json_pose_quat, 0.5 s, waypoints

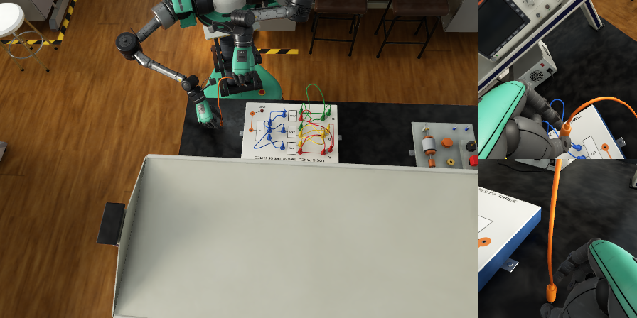R 580 -147 45, 10 48 -87, 98 -18 2, 18, tips 15 24 124, 15 70 125, 6 43 74, -10 40 66, -21 39 60. L 602 -36 354, 1 0 -100, -97 26 -1, 1, tips 16 -35 125, 16 -57 126, 7 -45 63, -10 -43 56, -22 -42 51. Base. Camera 1360 -93 1396, -40 0 -92, 18 98 -8
{"right": {"position": [0.580, -0.147, 0.045], "rotation": [0.156, -0.741, -0.622, -0.199], "gripper": 0.018, "thumb": [0.015, 0.024, 0.124], "index": [0.015, 0.070, 0.125], "middle": [0.006, 0.043, 0.074], "ring": [-0.010, 0.040, 0.066], "little": [-0.021, 0.039, 0.060]}, "left": {"position": [0.602, -0.036, 0.354], "rotation": [0.002, -0.608, 0.794, -0.004], "gripper": 0.001, "thumb": [0.016, -0.035, 0.125], "index": [0.016, -0.057, 0.126], "middle": [0.007, -0.045, 0.063], "ring": [-0.010, -0.043, 0.056], "little": [-0.022, -0.042, 0.051]}, "base": [0.000, 0.000, 0.000]}

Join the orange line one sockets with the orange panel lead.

{"right": {"position": [0.580, -0.145, 0.045], "gripper": 0.008, "thumb": [0.015, 0.029, 0.124], "index": [0.015, 0.061, 0.125], "little": [-0.021, 0.039, 0.059]}, "left": {"gripper": 0.000, "thumb": [0.017, -0.043, 0.122], "index": [0.017, -0.049, 0.123], "middle": [0.006, -0.045, 0.063]}}
